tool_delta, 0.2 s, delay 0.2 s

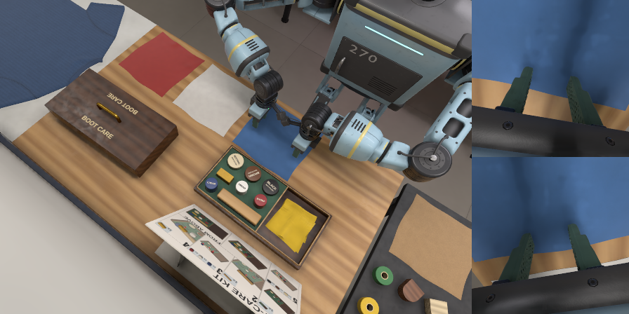R 144 942 588, 0 100 0, -61 0 -79, 44. L 287 943 471, 1 100 -1, 61 0 79, 44. Base. Camera 969, 5 91 42, 100 -6 0

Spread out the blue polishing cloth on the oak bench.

R499500512500500500500 L501500513500500500500
